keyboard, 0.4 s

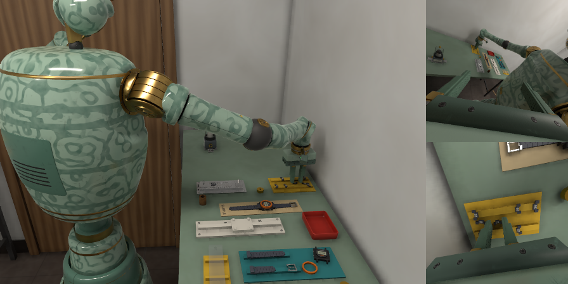R 316 671 1071, 0 100 0, -99 0 -14, 22. L -443 279 1283, 80 30 -51, -39 -39 -84, 110. Base. Camera 1499, 0 43 90, 100 0 0

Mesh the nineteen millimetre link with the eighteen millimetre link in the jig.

R> f10
